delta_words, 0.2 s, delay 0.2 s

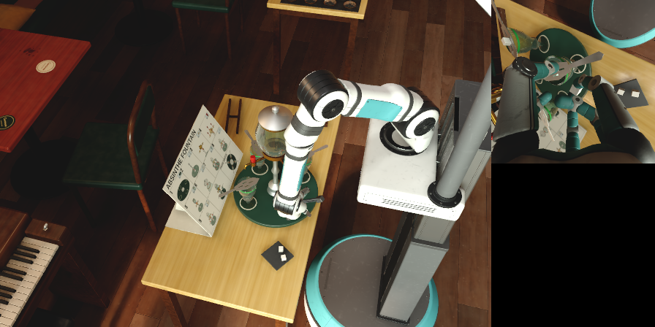R 97 1431 951, 13 85 51, -73 42 -54, 38, tips 0 -49 147, 14 -5 147, -10 -15 113, -9 11 147, -47 -15 147. Base. Camera 1609, -4 78 62, 100 5 0

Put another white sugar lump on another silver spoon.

R right 16 up 17 away 34 ccw 25 close 15i495503497m500500500r505496497l500500500 B500500500
